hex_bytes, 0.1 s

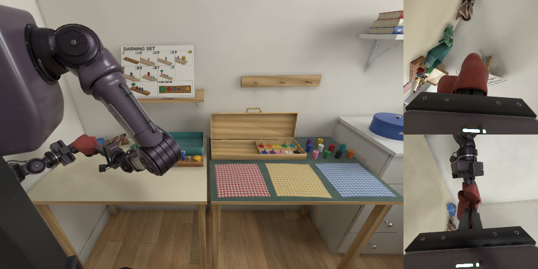R -494 478 735, -87 0 49, 0 -100 0, 5. L -612 478 800, 49 0 87, -56 -77 31, 4. Base. Camera 1482, -1 48 88, 100 2 0

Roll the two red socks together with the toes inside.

8017FB806800800800FFF8008008008028017E1FFF800800800
